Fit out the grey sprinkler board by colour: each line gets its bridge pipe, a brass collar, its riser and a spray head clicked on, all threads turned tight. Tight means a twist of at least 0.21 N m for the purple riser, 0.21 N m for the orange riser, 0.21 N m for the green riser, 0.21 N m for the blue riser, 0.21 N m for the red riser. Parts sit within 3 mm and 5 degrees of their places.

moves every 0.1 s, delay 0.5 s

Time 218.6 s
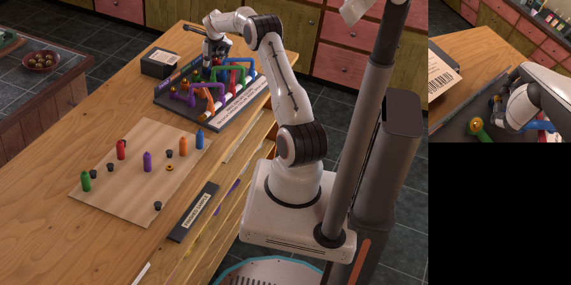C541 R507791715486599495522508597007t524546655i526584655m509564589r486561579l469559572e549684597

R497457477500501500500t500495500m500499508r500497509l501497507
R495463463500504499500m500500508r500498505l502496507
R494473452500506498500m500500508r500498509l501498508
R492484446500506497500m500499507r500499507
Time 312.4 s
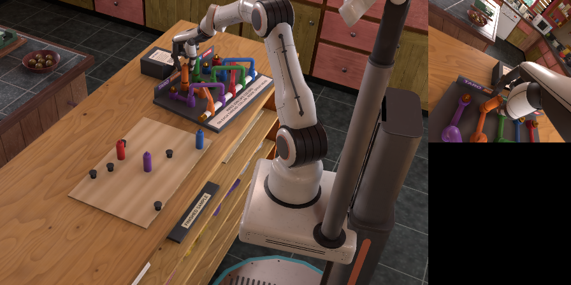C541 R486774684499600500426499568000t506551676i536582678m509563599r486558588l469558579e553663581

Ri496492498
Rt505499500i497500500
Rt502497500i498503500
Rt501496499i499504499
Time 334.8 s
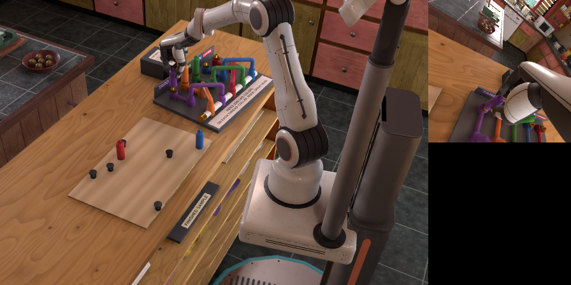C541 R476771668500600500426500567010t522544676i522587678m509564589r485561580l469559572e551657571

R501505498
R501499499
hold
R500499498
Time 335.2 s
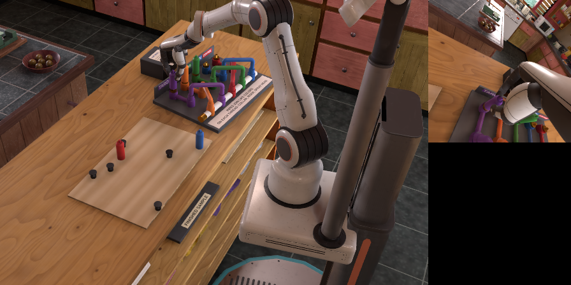C541 R476773668500600500426500568010t522544676i522587678m509564589r486561580l469559572e550658572

hold
hold
hold
Rt501508498i501492498m500500501r500500501
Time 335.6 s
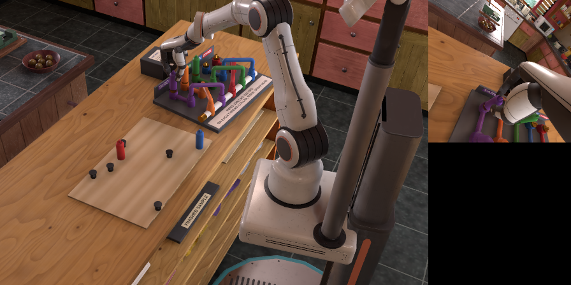C541 R476773668500600500426500568010t522544676i522587678m509564589r486561580l469559572e550658572

Rt500500499i500500499m500500502r500499502l500499502
Rt500495500i500505500m500499504r500499503l500499503
Rt496496500i504503500r500499503
Rt489500500i510500500m500500503r500500503l501500503
Rt484505500i516495500m500500503
Rt485509500i515492500r500500502
Rt492509500i508492500m500500502l501499501
Rt500509500i499491499m500500502r500499502l501499501
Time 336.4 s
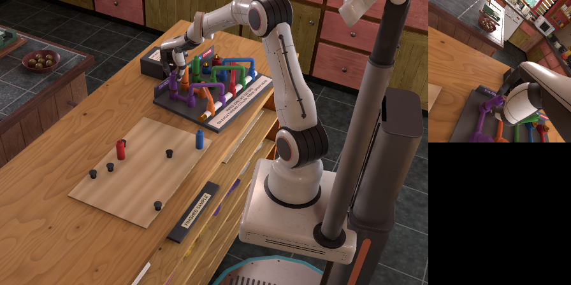C541 R476773668500600500426500568015t521541676i523591678m510563593r486560583l468558575e550658572

Rt506509499i495491498l501500501
Rt507509499i494491498l500500501
Rt508505499i496494498m500500501r500500501l500500501
Rt509504499i496495498
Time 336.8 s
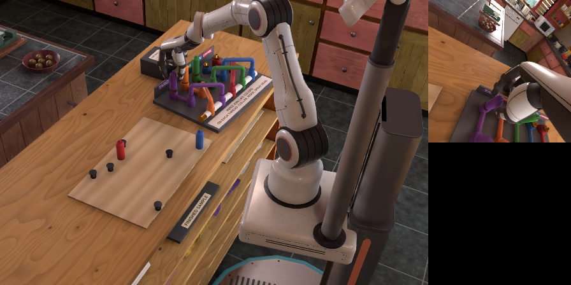C541 R476773668500600500426500568006t504547676i541585678m510563595r486560585l469558577e550658572

Rt510504499i494496497
Rt511504499i493496498
Rt512505498i492496497m500500501
Rt513506498i492494498l501500501
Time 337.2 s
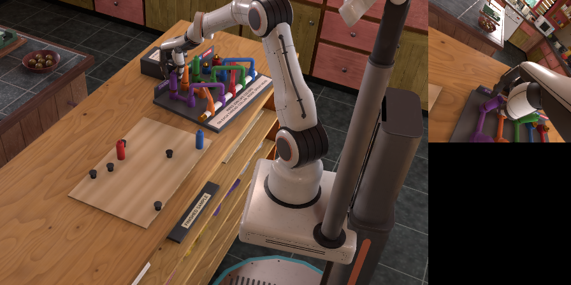C541 R476773668500600500426500568000t505551676i538580678m510563597r486559587l469558579e550658572

Rt513507497i493493497
Rt511509498i495492498
Rt508510497
Rt503499500i498502500
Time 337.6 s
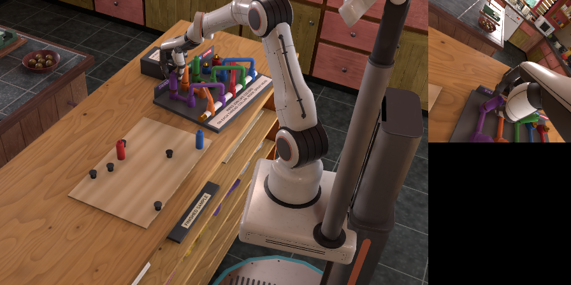C541 R476773668500600500426500567007t511546676i531585678m509563598r486559587l469557579e550658572

Rt502496500i499504500r500500501
Rt500496499i501504499
Rt492498500i507502500
R501499499t484503500i514497500
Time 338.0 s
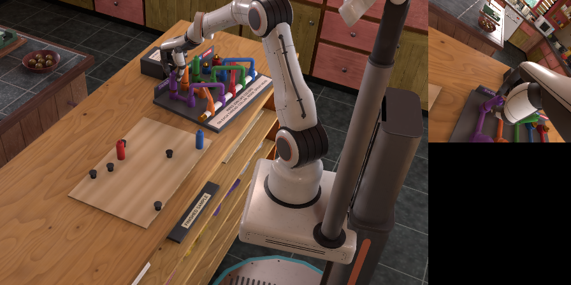C541 R476773668500600500426500567011t522544677i522588678m510563599r486559588l470557580e550658572

Rt482508500i517492500
Rt488510500i512491500
Rt497510500i504492499
Rt504510499i496491498
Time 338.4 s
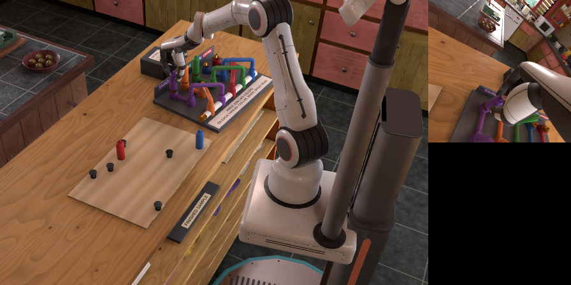C541 R476773668500600500426500568016t523540676i523591678m510564599r486559588l470557580e550658572

Rt507509499i494491498
Rt508505499i495494498
hold
Rt509504499i495495498
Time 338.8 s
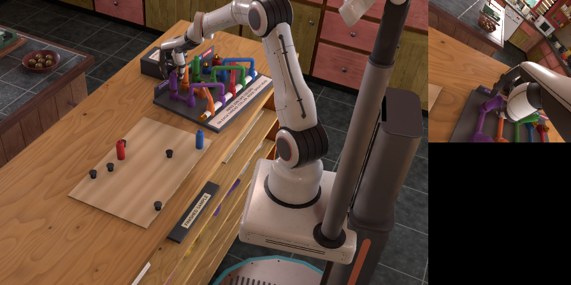C541 R476773668500600500426500568002t504550676i541582678m510563599r486559588l470557580e550658572

Rt511504499i494496498
Rt512504498i492496497
Rt513505498i492495497
Rt513507497i492494497
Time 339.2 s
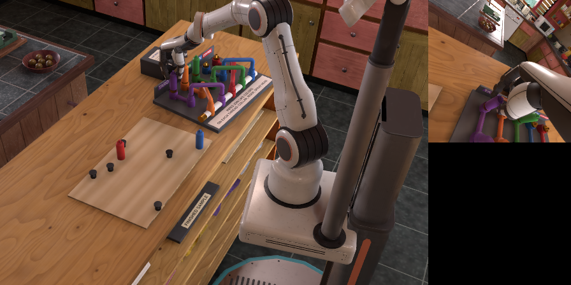C541 R476773668500600500426500567001t506550676i537581678m510563599r486559588l470557580e550658572

Rt512508498i494492498
hold
Rt505500500i498500500
Rt503497500i499503500
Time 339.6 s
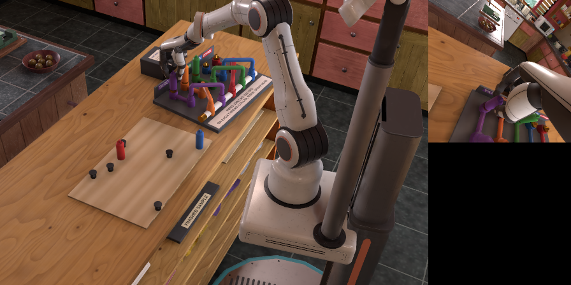C541 R476774668500600500426500567008t514545676i530586678m510563599r486559588l470557580e550658572

Rt501496499i499504499
Rt495498499i504503499
Rt486501500i511499500
Rt482506500i517494500
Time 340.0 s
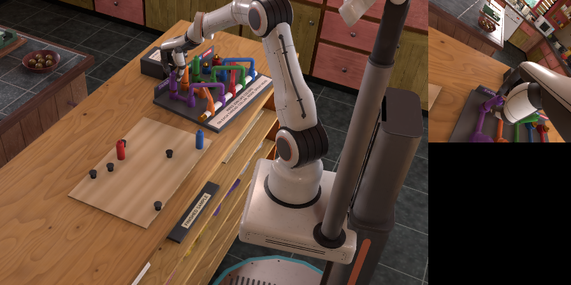C541 R476774668500600500426500568011t523543677i522588678m510563599r486559588l470557580e550658572

Rt484509500i515491500
Rt493509500i507491500
Rt502510500i499491499
Rt507510499i494491498
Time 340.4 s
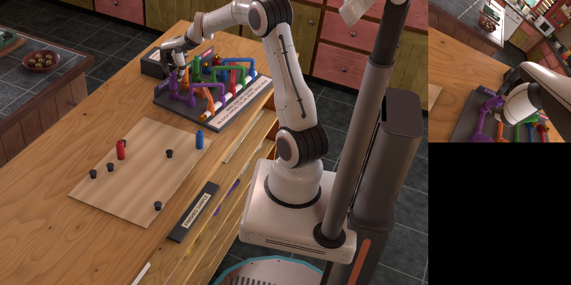C541 R476773668500600500426500568016t518541676i527592678m510563599r486559588l470557580e550658572

Rt508506500
Rt508505499
Rt508504499i495495498
Rt509504499i494496498
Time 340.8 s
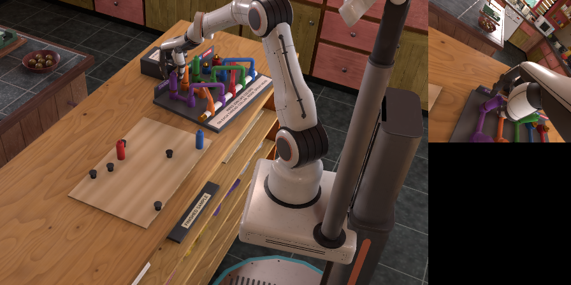C541 R476773668500600500426500568000t504551676i540581678m510563599r486559588l470557580e550658572

Rt511504498i493496497
Rt512505498i492495497
Rt513506498i492494497
Rt512507497i493492497
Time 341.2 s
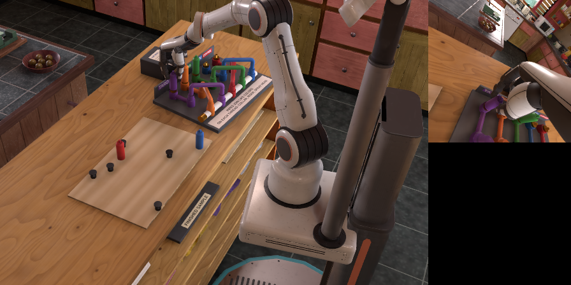C541 R476773668500600500426500568000t507551676i537581678m510563599r486559588l470557580e550658572

Rt510509497i495491497
Rt506500500i497500500
Rt504498500i499502500
Rt502496500i499504500
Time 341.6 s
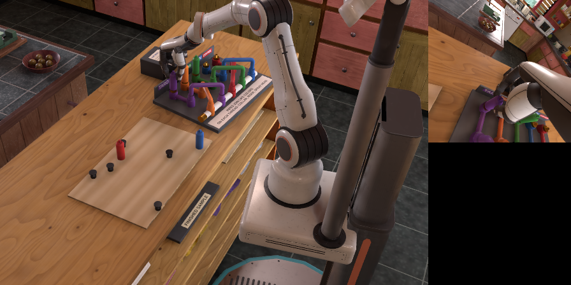C541 R476774668500600500426500567009t515545677i528587678m510563599r486559588l470557580e550658572

Rt498497499i501503499
Rt490499500i509501500
Rt483505500i516496500
Rt482509500i517492500
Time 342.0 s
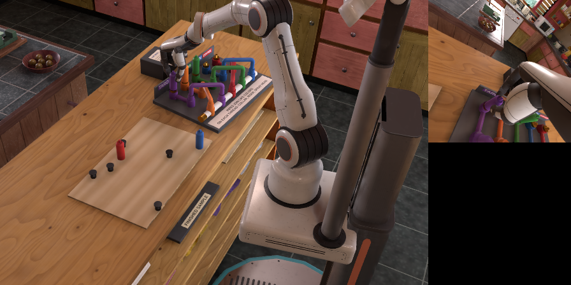C541 R476773668500600500426500568013t523543677i522589678m510563599r486559588l470557580e550658572

Rt489510500i510491500
Rt498509499i501491499
Rt505509499i495491498
Rt507509499i494491498
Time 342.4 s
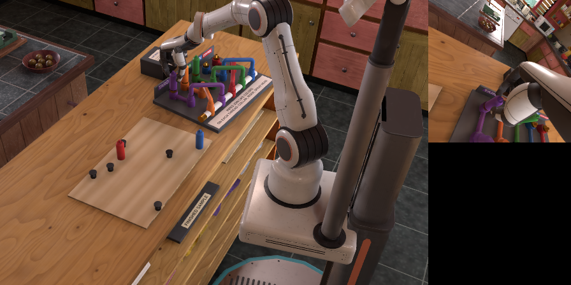C541 R476773668500600500426500568015t514541677i531591678m510563599r486559588l470557580e550658572

Rt508505500i496494498
Rt508504500i496495498
Rt509503499i495495498
Rt510503498i493496497
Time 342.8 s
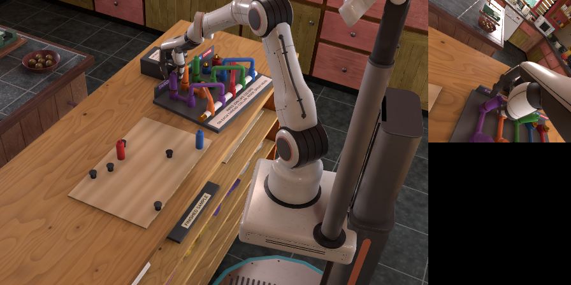C541 R476773668500600500426500568000t504552676i539581678m510563599r486559588l470557580e550658572

Rt512504498i492495497
Rt513505498i492494497
Rt513507498i493493498
Rt511508498i494492498
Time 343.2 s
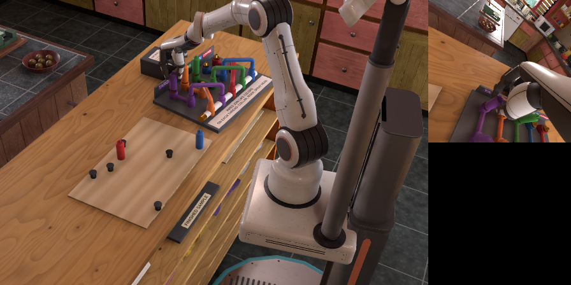C541 R476773668500600500426500568001t508550677i536582678m510563599r486559588l470557580e550658572

Rt509509497
Rt504499499i498501499
Rt502496499i499504499
hold
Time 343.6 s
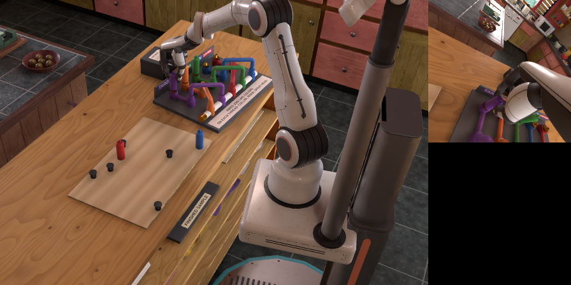C541 R476774668500600500426500567010t517544677i526587678m510563599r486559588l470557580e550658572

Rt494498500i506502500
R501499499t485502500i513498500
Rt481507500i517493500
Rt485510500i513491500
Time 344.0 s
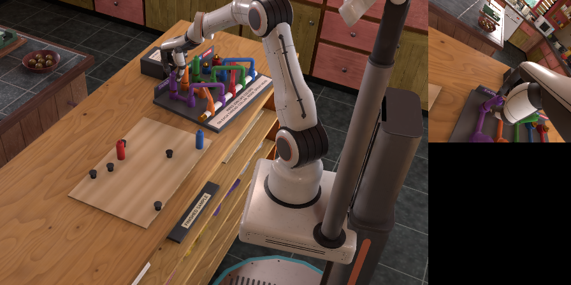C541 R476774668500600500426500568013t523542676i522590678m510564599r486559588l470557580e550658572

Rt495509500i505491499
Rt503509500i498491499
Rt508509499i495491498
Rt508506500i495493499
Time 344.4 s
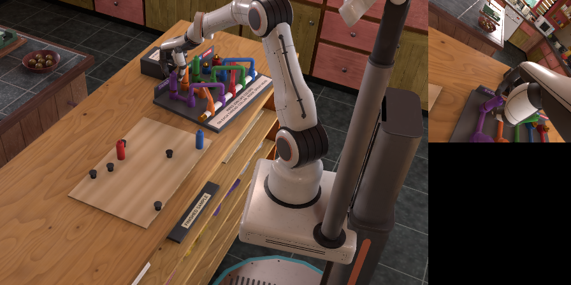C541 R476773668500600500426500568012t509543676i535589678m510563599r486559588l470557580e550658572

Rt508505499i496494498
Rt509504499i495495497
Rt511504499i494495497
Rt511504498i492496497
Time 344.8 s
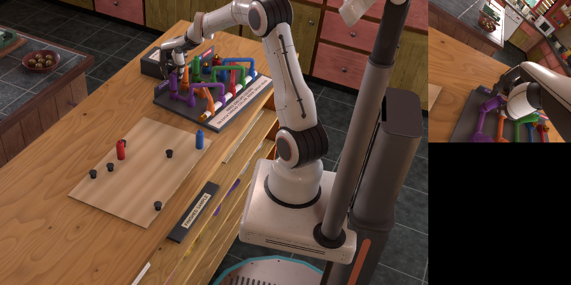C541 R476773668500600500426500568000t505552676i539580678m510563599r486559588l470557580e550658572

Rt512504498i492495497
Rt512506498i492493498
Rt511508498i493492498
Rt510509498
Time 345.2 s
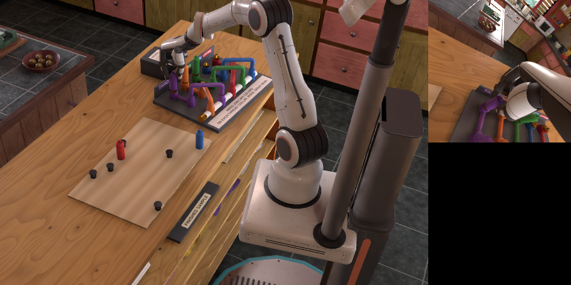C541 R476774668500600500426500567003t509549676i535583678m510563599r486559588l470557580e550658572

Rt505500499i497500499
Rt503497499i499503499
Rt502496499i499504499
Rt497497500i503502500
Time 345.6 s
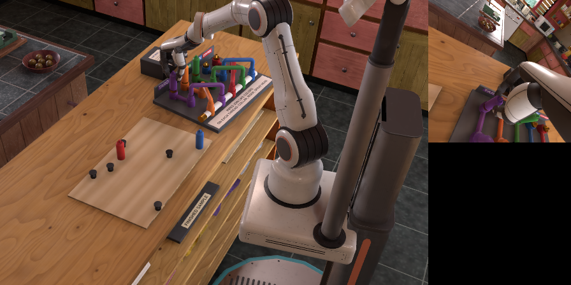C541 R476774668500600500426500567010t519544677i524588678m510563599r486559588l470557580e550658572

Rt489500500i511500500
Rt482505500i516495500
Rt483509500i516492500
Rt490509500i508491500
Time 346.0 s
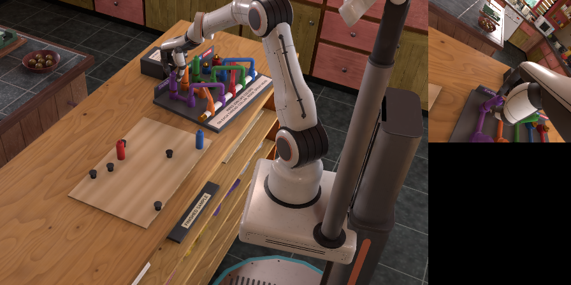C541 R476774668500600500426500568014t524542676i521591678m510564599r486559588l470557580e550658572

Rt500510500i500491499
Rt506510499i495490498
Rt508509499i495491498
Rt508505499i496494498
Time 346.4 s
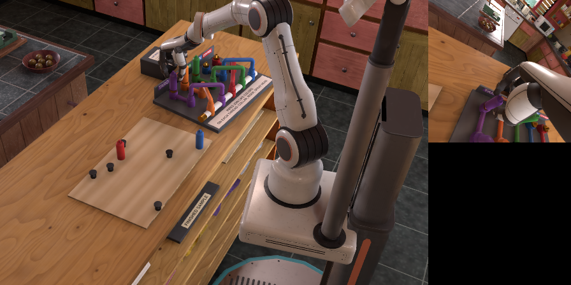C541 R476774668500600500426500568010t506545676i538587678m510563599r486559588l470557580e550658572

Rt509504500i495495498
Rt510503499i494496497
Rt512503499i493496498
Rt512504498i492495497
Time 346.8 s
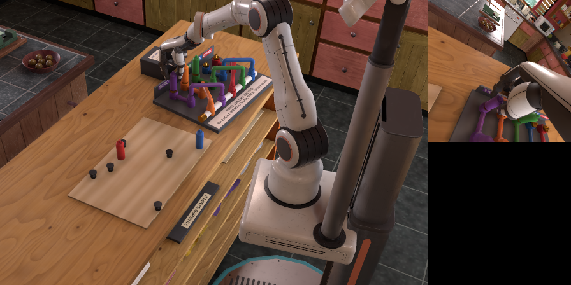C541 R476773668500600500426500568000t505552676i539580678m510563599r486559588l470557580e550658572

Rt513505498i492494497
Rt512507497i493493497
Rt511509497i495492497
hold
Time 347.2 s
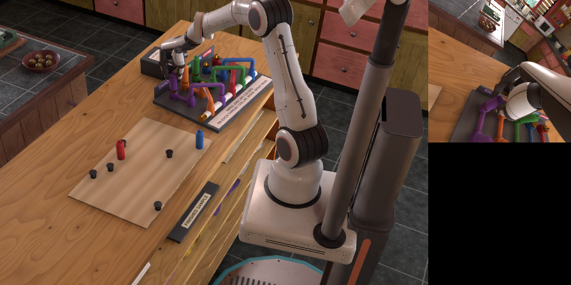C541 R476774668500600500426500567004t510548676i534584678m510563599r486559588l470557580e550658572

Rt504498500i498501500
Rt503496500i499504500
Rt499496500i500504500
Rt492499500i507501500
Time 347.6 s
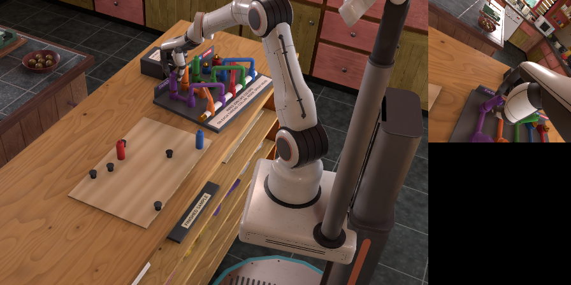C541 R476774668500600500426500567010t520544676i524588678m510563599r486559588l470557580e550658573

Rt484503500i514497500
Rt482508500i517492500
Rt487509500i512491500
Rt496509499i503492499
